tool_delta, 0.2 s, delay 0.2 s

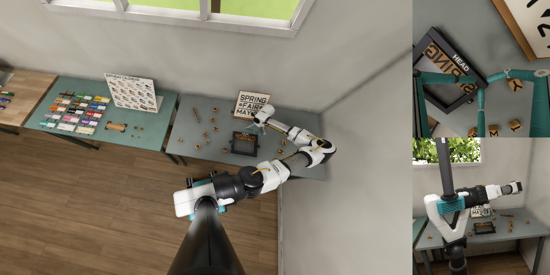R 398 1074 474, 2 100 -5, 99 -1 17, 25, tips 0 -19 166, 17 10 166, -16 9 166. Base. Camera 1123, 0 93 36, 100 1 0

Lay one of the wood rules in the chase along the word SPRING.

R504627501499503457505t500498502i501501502m497501502 B500500500
